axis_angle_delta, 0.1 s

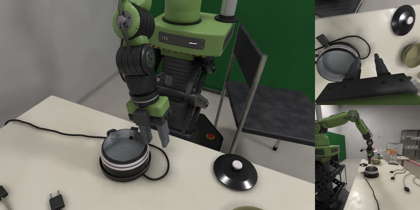R 468 109 696, 0 24 -97, 0 97 24, 41. Camera 838 276 1116, -73 -33 -60, -42 91 2

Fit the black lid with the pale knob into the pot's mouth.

position: -1.9 4.9 -0.2; rotation: -0.99 0.10 0.00 3.2; gripper: 5.1
